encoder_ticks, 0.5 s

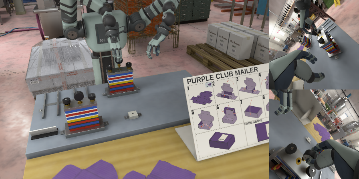R joints 155 0 56 120 48 -9 25, 429 -3 205, 0 0 -100, 100 -1 0, 14, tips 13 25 104, 20 51 106, 5 52 105, -8 36 47. L joints 155 50 30 117 27 -32 -81, 441 192 201, 0 0 -100, -42 91 0, 40, tips 13 -13 105, 20 -65 105, 6 -66 105, -8 -34 55. Torso joints 667. Base. Camera 1526 -210 648, -84 22 -49, 28 96 -4
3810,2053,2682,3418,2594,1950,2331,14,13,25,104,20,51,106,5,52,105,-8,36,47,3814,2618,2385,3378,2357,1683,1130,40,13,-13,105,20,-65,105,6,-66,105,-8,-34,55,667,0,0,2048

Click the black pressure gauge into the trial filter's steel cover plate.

3809,2047,2689,3439,2594,1959,2355,0,14,36,101,19,43,103,5,48,103,-8,36,47,3814,2618,2385,3379,2357,1684,1130,40,14,-13,104,20,-66,105,6,-66,105,-8,-34,55,667,0,0,2048
